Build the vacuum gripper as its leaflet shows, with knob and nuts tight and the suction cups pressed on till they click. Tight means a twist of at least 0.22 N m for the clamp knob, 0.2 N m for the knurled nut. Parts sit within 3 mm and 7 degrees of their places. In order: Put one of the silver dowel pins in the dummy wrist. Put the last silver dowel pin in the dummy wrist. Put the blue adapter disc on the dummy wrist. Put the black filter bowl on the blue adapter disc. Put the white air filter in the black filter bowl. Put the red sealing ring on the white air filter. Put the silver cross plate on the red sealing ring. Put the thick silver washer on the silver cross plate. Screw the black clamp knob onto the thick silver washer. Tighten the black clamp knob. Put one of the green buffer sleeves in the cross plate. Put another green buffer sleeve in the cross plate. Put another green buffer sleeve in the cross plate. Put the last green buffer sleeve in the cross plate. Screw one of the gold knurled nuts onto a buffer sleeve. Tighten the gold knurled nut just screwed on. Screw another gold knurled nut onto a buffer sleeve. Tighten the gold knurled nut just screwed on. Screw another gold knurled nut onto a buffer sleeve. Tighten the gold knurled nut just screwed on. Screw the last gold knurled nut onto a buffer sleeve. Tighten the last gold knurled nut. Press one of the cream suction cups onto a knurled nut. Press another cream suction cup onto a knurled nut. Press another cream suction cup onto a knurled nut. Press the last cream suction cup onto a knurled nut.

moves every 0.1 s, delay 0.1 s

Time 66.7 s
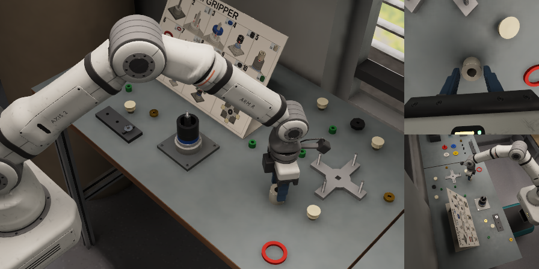C546 R548760457501600500514500401038e472647447

hold
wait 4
R500495500
R498489501
R491480507
R483474514500499501500
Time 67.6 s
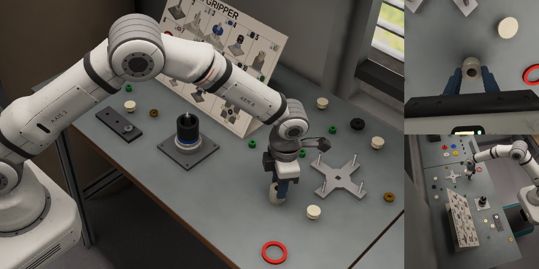C546 R547758457501600500514500401037e471646447

R473471522499498500500
R465472527500497500500
R460473531
R460473531500498501500
R461474531500498501500
